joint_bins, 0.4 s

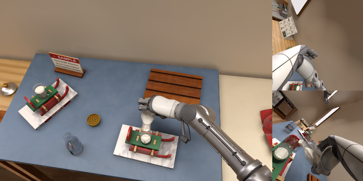R joints -10 66 -11 118 111 -29 -73, 488 -342 149, 44 31 -85, 36 80 48, 51, tips 13 16 134, 26 83 135, 7 84 135, -11 47 60. L joints 25 71 27 116 -101 76 -67, 551 348 654, 58 -80 -17, -72 -60 35, 104, tips 9 10 133, 25 -112 135, 6 -113 135, -11 -113 131. Torso joints 908. Camera 28 -282 996, 55 -2 -83, -11 -99 -5

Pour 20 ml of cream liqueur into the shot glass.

116 119 140 135 124 134 105 89 128 128 128 128 128 128 128 128 128 128 128 128 128 128 128 128 128 128 128 255 128 128 128 128 128 128 128 128 128 128 128 128 128
